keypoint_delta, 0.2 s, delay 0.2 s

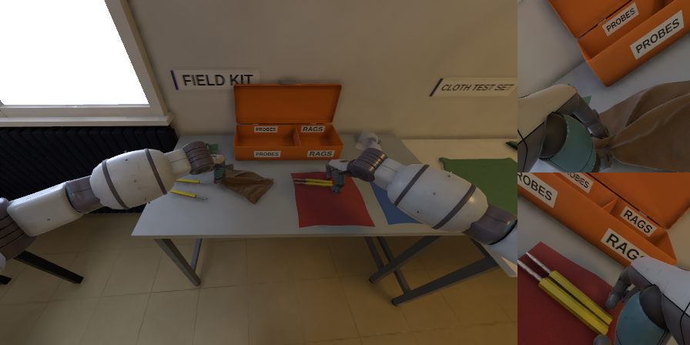R 321 620 547, 0 100 0, -4 0 100, 25, tips 24 27 133, 25 89 135, 8 54 92. L -168 598 551, 0 100 -1, 0 -1 -100, 0, tips 22 -52 152, 31 -71 154, 6 -66 152. Base. Head 0 45. Camera 1447, 0 71 71, 100 0 0

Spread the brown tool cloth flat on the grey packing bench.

R500489500500499504500499495t500499501i500500500m500500501 L500500500t502482493i499516494m500503499 B500500500
